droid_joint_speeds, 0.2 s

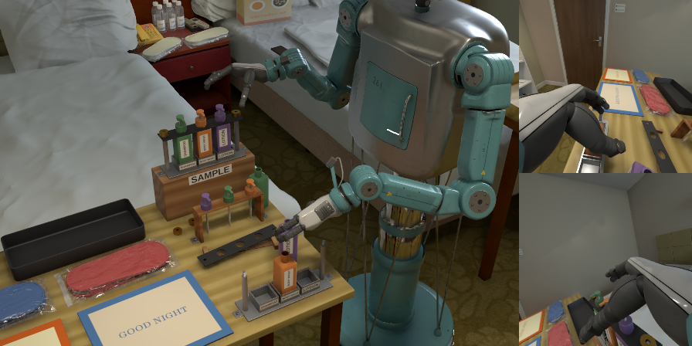R joints -2 17 -2 143 -16 -64 87, 468 -285 370, 84 30 -45, 46 -84 29, 96, tips 15 -12 123, 21 106 124, 4 106 125. L joints 15 19 -21 108 16 -56 67, 523 122 196, 27 -65 -71, -92 -39 1, 66, tips 15 -6 125, 24 -87 126, 7 -88 125. Torso joints 411. Base. Camera 1241 1167 1220, -43 -71 -56, -85 53 -1

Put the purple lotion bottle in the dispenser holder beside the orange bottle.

[0.00, 0.00, 0.00, 0.00, 0.00, 0.00, 0.00, 0.00, 0.000, 0.000, 0.000, 0.000, 0.000, 0.000, 0.000, 0.000, 0.000, -0.37, -0.61, -0.12, 0.43, -1.35, -0.46, 0.70, 0.31, 0.000, 0.000, 0.000, 0.000, 0.000, 0.000, 0.000, 0.000, 0.000, -0.001, 0.000, 0.000, 0.00]
